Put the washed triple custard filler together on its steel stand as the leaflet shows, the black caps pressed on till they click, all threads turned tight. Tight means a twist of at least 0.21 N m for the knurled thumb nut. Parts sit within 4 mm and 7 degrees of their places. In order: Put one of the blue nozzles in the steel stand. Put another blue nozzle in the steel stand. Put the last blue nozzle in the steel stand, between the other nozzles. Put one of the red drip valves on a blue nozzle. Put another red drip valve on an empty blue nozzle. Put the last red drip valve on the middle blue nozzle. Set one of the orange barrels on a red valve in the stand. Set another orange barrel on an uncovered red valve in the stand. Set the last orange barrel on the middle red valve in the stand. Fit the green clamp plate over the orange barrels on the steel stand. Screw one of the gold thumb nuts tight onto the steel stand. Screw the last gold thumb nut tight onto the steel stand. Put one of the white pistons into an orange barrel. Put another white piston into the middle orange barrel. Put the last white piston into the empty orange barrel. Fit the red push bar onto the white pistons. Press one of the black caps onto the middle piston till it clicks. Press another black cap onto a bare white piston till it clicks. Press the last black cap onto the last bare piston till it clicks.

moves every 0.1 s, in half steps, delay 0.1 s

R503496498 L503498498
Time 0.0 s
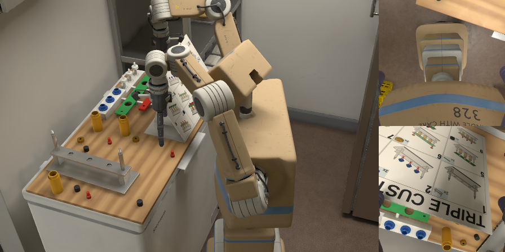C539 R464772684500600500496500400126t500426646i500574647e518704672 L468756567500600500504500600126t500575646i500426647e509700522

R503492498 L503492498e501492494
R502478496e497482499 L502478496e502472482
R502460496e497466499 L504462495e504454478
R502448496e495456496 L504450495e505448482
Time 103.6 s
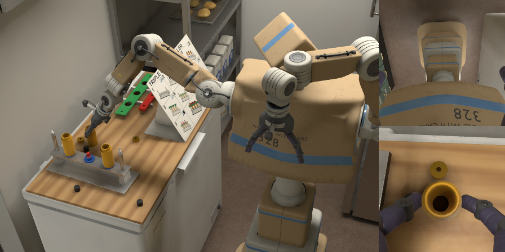C539 R385827655449584521538500593039t500472646i500527647e456724641 L549740513500600500407500536126t500575646i500426647e612681536

Rt500512497i500483495
Rt500513496i500481494
Rt500514496i500480494
hold
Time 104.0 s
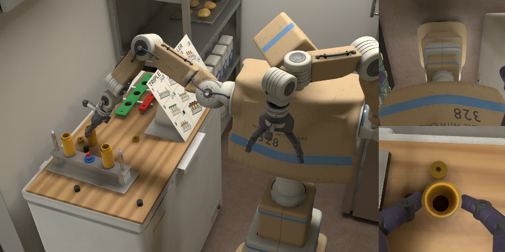C539 R385827655449584521538500593036t500473646i500525646e456724641 L549740513500600500407500536126t500575646i500426647e612681536

hold
R504482501
R506466499
R518450494
R534440487e533456509
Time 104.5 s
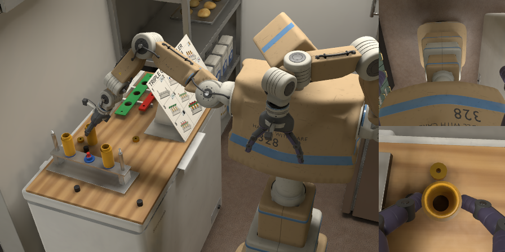C539 R385823655449584521538500593036t500473646i500525646e458719642 L549740513500600500407500536126t500575646i500426647e612681536

R549438480e541450511
R559444474e543450507
R552458478
R536474485
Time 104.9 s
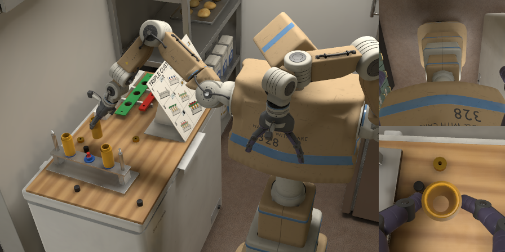C539 R395812650449583521538500593036t500473646i500525646e467709643 L549740513500600500407500536126t500575646i500426647e612681536

R520486494
hold
R504496501
hold
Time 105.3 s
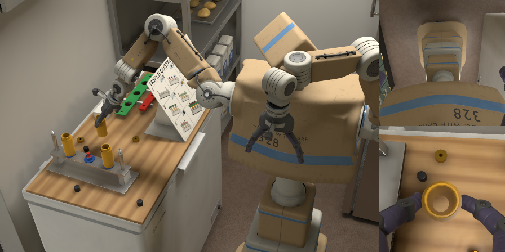C539 R398810649449584521538500593036t500473646i500525646e469707643 L549740513500600500407500536126t500575646i500426647e612681536

hold
B495498500
B486493500
B477488500
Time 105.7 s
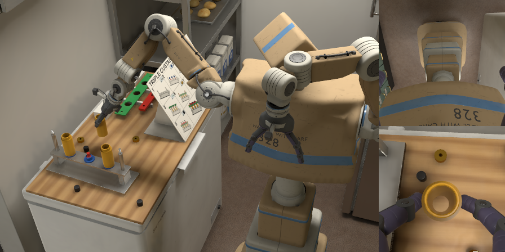C539 R398809650449583521538500593036t500473646i500525646e469707646 L549740514500600501407500536126t500575646i500426647e612681539

B468484500
B460480500
B455477500
B451476500
